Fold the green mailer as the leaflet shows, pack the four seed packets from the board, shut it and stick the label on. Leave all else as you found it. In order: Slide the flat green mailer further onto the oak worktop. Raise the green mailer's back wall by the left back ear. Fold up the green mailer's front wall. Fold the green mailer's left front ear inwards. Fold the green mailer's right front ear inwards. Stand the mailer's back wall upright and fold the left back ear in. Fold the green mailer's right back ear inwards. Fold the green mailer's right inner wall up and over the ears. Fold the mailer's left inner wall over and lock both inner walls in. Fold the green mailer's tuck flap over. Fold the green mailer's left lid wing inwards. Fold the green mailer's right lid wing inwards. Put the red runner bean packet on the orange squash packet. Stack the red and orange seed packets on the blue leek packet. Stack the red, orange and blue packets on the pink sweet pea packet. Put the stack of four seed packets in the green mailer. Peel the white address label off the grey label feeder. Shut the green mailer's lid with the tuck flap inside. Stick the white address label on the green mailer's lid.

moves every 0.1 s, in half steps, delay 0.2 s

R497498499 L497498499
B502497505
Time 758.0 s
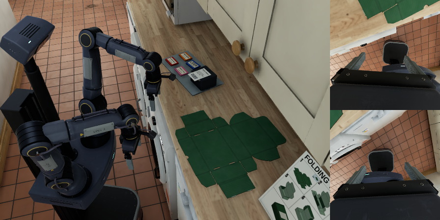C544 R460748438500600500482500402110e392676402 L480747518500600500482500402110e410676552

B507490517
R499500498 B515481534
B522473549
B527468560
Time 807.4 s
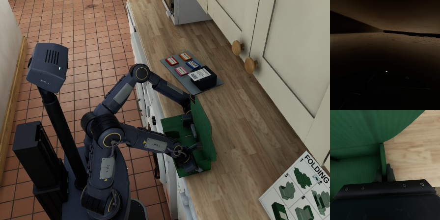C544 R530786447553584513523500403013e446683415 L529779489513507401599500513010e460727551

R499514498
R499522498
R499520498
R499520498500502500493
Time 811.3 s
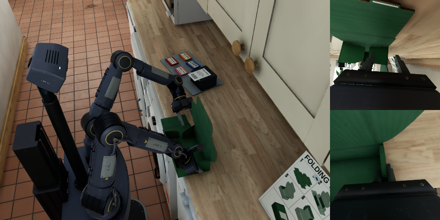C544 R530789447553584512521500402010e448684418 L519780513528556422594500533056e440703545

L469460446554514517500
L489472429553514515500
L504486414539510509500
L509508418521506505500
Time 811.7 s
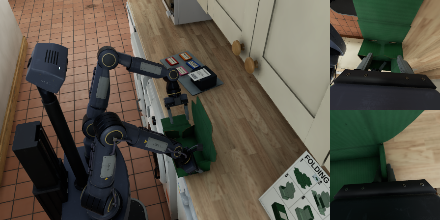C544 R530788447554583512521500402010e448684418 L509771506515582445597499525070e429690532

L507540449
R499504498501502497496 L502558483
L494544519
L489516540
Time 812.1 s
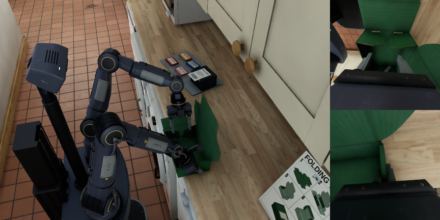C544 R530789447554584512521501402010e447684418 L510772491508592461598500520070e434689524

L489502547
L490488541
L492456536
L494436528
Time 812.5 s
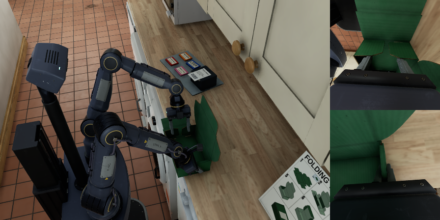C544 R530788447554583512521501402009e447684418 L509778497508591460598500520070e434690527

R499504498 L494456514
L497484504
hold
hold
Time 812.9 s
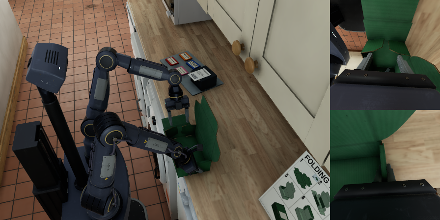C544 R530788447554583512521500402009e447684418 L508769503508591460598500520070e429689528

hold
hold
L466504518487492500538
L434510537472484503500
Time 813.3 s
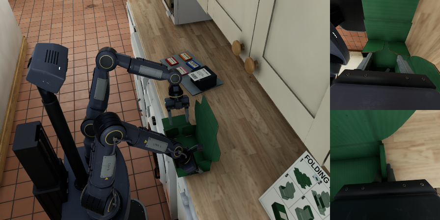C544 R530789447554584512521500402009e447684418 L508769503508591460598500520070e429689528

R499504498500502496500 L418512550465480503500
L421514548467480502500
L424520549467480502500
L428526547470482502500
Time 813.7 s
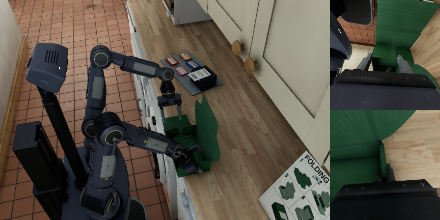C544 R530788447554583512521500402009e447684419 L497771509511584447596505528078e421688531

L435536548474486502500
L436546550477486503500
L439552551477486503500
L446552547479488502500
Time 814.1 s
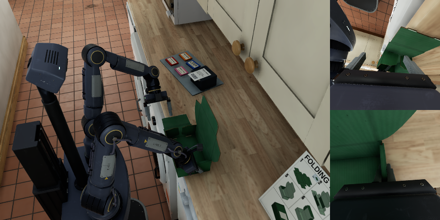C544 R530788447554583511521500402009e447684419 L482776520519571432591513539108e414688535

L468554533485492501500
L491552514
L507530483502500495500
L512504458505500488500
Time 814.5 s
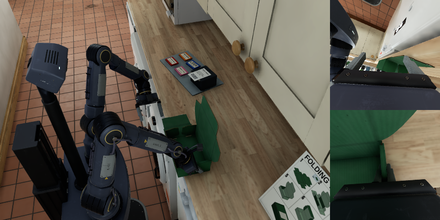C544 R530788447554583511521500402009e447684419 L472788529524560424587520544108e419692542

L512478451508498476500
L512464451508500464500
L515458456507500458500
L522458461506504456476
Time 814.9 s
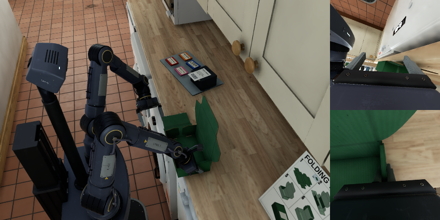C544 R530789447554583511521500402009e447684418 L474790524530560426588511545108e418692541

L531464477518518452500
L537470494532532445500
L541476505541540440500
L540476506541542440493
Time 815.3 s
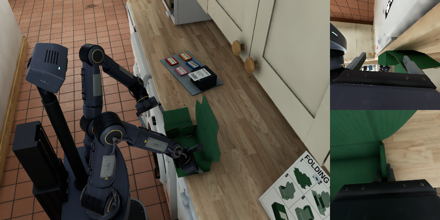C544 R530788447554583511520500402009e447684419 L479782516545553428589479541099e411689537

L540476499541544445500
L544476493544546447500
L548476488545548449500
L545478487545546452496
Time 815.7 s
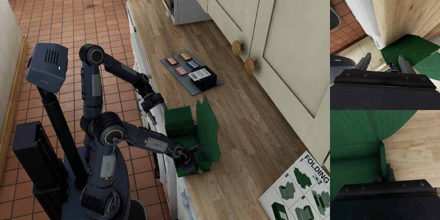C544 R530789447554584511520500402009e447684419 L488778517546555430578438503078e411688537

L544482481539546454500
L545484474535544459500
L546486471531542461500
L545486469530542462488
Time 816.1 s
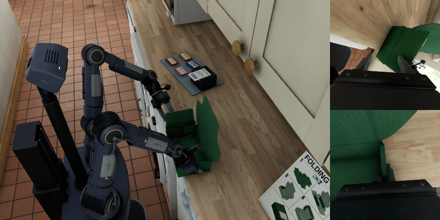C544 R530789447554584511520500402009e447684419 L497773515543561434545422457074e413689537

R498504501 L544490454527542465500
L543498436526538473495
L535512434522520482500
L525524444522502491495
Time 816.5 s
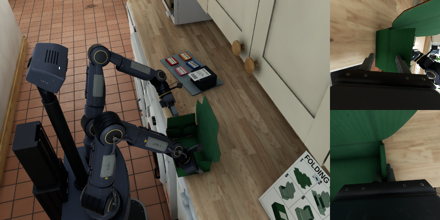C544 R530789447554584511520500402009e447684419 L507771508539564434506427432062e419690538

L517532464528490494500
L515534485538484496485
L514528504546478496500
L510528506550478496490
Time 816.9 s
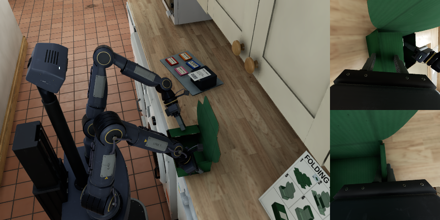C544 R530789447554584510519500402009e447684419 L514775497540572444494441420051e424690535

L515538510552476495490e516484437
L521546514551474493490e531488422
L525540514545474492484e539490403
L519534515539476493500
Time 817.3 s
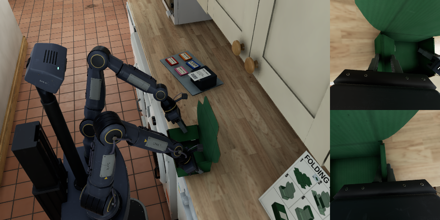C544 R530789446554584510519499402009e448685420 L515779499549584478506472404029e423686524

L514532513528480494491
L511526512514488497500
L506524511504494500500
hold
